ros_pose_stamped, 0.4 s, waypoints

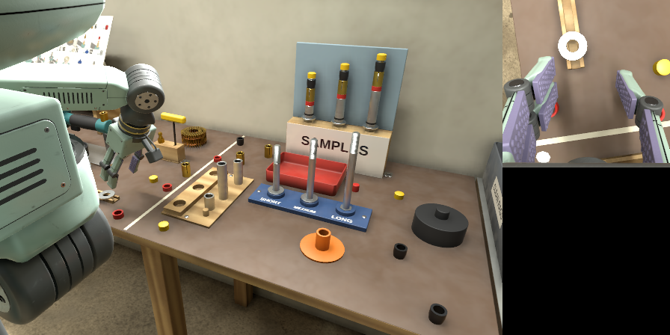R 582 265 846, 7 49 -87, 99 -14 -1, 58. Base. Camera 66 -329 1236, 79 39 -47, 44 -90 -1
pose: {position: {x: 0.5819, y: 0.2649, z: 0.8456}, orientation: {x: -0.730, y: -0.633, z: -0.193, w: 0.171}}
gripper: {position: 0.0577}
base: {forward: 0.0000, left: 0.0000, turn_left: 0.000}

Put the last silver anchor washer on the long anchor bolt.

pose: {position: {x: 0.5718, y: 0.3028, z: 0.8180}, orientation: {x: -0.680, y: -0.686, z: -0.182, w: 0.185}}
gripper: {position: 0.0571}
